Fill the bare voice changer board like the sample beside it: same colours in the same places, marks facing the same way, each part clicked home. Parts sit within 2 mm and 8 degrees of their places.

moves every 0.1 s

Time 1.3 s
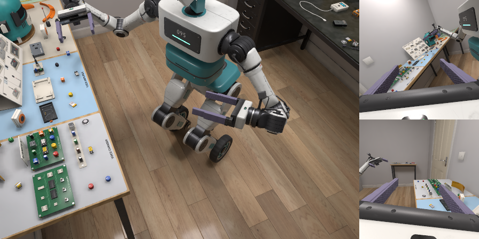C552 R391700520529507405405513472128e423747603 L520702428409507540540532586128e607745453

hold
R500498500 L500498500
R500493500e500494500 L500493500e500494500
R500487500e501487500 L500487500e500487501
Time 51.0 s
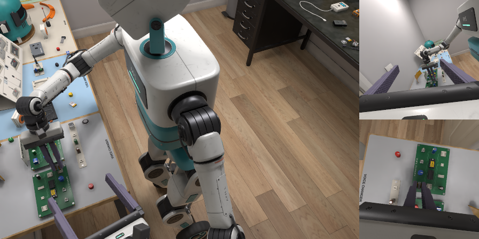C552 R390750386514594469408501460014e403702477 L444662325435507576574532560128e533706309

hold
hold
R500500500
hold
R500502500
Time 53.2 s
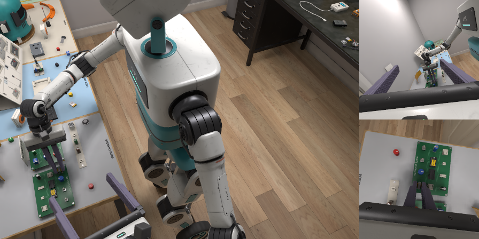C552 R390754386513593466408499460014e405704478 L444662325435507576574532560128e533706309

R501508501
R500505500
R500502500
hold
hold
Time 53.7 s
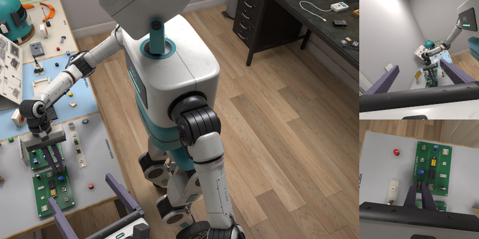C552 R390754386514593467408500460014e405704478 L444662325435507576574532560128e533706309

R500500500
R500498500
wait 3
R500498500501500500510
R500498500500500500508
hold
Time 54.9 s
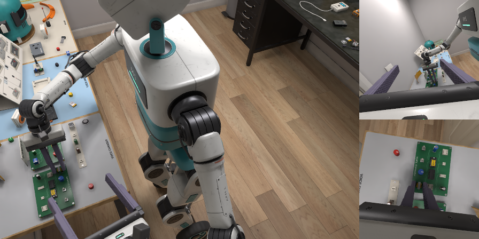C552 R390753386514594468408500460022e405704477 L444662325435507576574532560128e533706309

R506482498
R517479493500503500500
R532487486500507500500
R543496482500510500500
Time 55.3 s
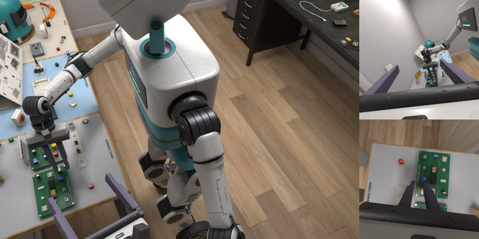C552 R398746382512594467406500466031e404704475 L444662325435507576574532560128e533706309

R545499480500510500500e514515482
R542502481500509500500
R537506484501508500500
R528510488500506499500
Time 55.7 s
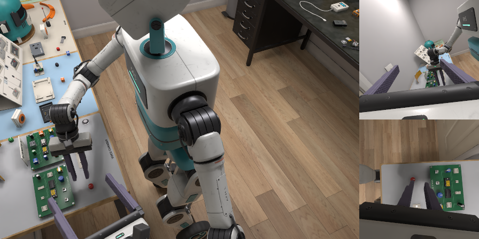C552 R416747374506594467402499480031e410710467 L444662325435507576574532560128e533706309

R517515493500504499500
R508514497500503500500
R502507499
hold
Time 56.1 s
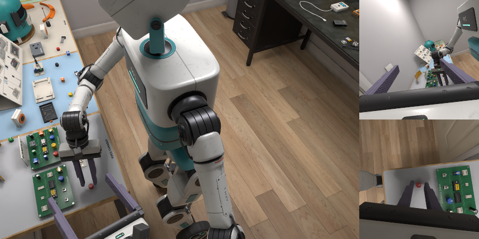C552 R421752371505594466401500485031e413712465 L444662325435507576574532560128e533706309

hold
R500508501500499500500
R500515501500498500500
R500515500
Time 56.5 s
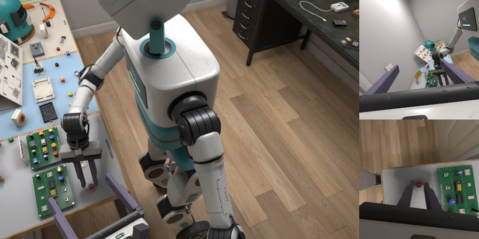C552 R421755372506594466401500483031e414713466 L444662325435507576574532560128e533706309

R500512500
R500507500
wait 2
R500500500500500500468
hold
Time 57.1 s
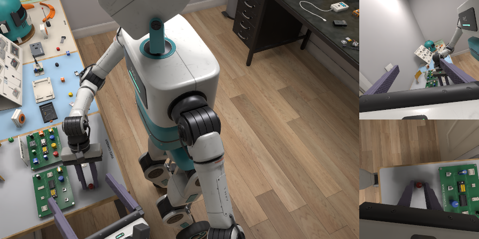C552 R421758372506594466401500483031e414714467 L444662325435507576574532560128e533706309

hold
hold
hold
hold
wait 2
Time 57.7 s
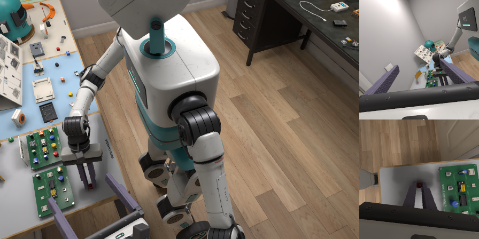C552 R421759372506594466401500483016e414714467 L444662325435507576574532560128e533706309

R500487499
R497475497
R486471489
R474473479500501499500e490484476
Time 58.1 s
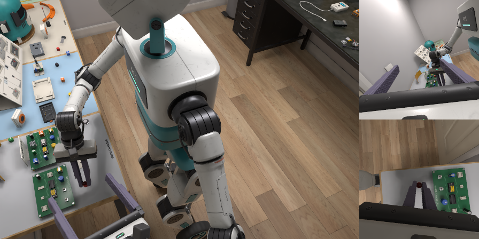C552 R416748368506594466401500483016e411710464 L444662325435507576574532560128e533706309

R467484473e493484473
R467497472500501500500
R474506478
R483510486499501501500
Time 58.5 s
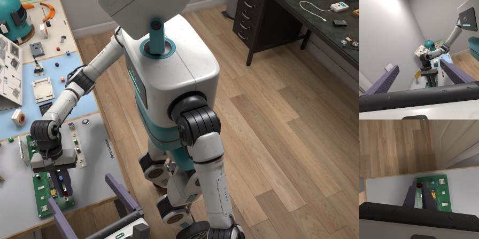C552 R404747358507594467401501484016e409704453 L444662325435507576574532560128e533706309

R491508494
hold
hold
hold
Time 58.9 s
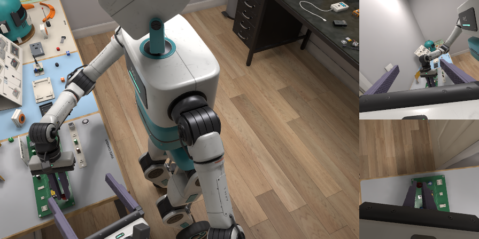C552 R402749357506594466401500485016e409704452 L444662325435507576574532560128e533706309

R501503500500501500500
R501504500
R500503500
R500502500
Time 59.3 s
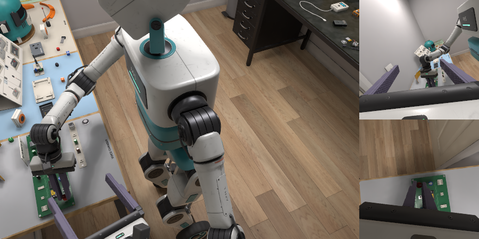C552 R403750357505594466401500486016e409704452 L444662325435507576574532560128e533706309

R500503500
R500505500
R500506500
R500506500
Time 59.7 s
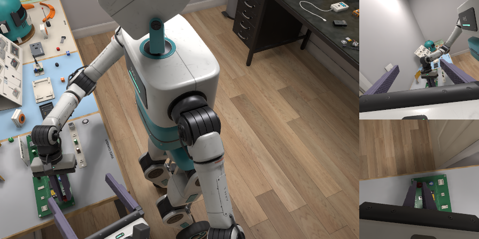C552 R403752357505594466401500486016e410705453 L444662325435507576574532560128e533706309

hold
R500501500
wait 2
R500506500
R501510501
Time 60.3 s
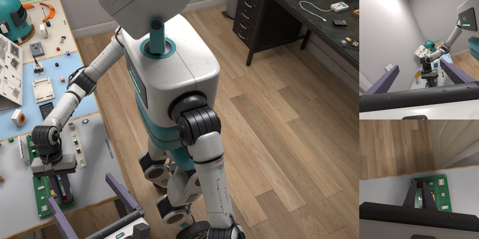C552 R403752357505594465401500486016e410705453 L444662325435507576574532560128e533706309

R501514502
R501518502
R501518502502500500500
hold
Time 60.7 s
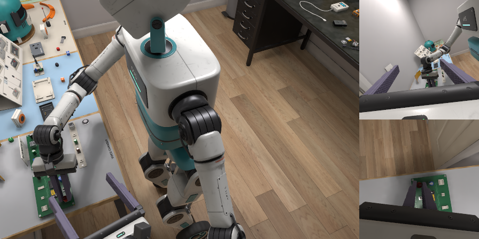C552 R403753357504593464401499486016e410705454 L444662325435507576574532560128e533706309

R501512501
R501507501
R500504500
R500503500
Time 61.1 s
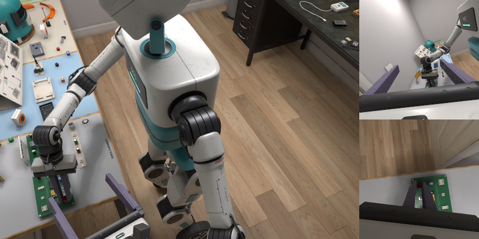C552 R403753357505594465401500486016e410705453 L444662325435507576574532560128e533706309

R500502500
hold
hold
R500500500
R500499500
R500498500
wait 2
R500498500500500500510
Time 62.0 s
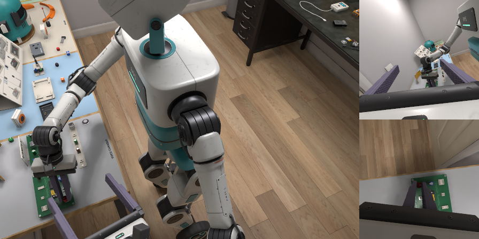C552 R403753357505594466401500486016e410705453 L444662325435507576574532560128e533706309

R500498500500500500509
hold
hold
R500494502501501500510
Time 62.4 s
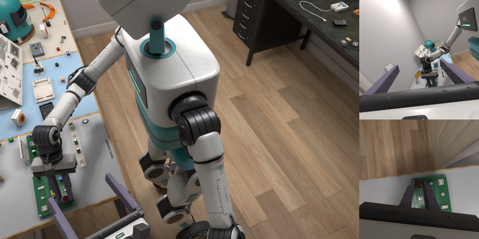C552 R403752357505594466401500486026e410705453 L444662325435507576574532560128e533706309

R498480507501503500500
R495476516500508500500e496500510
R492483529501513500500
R491492537501516500500
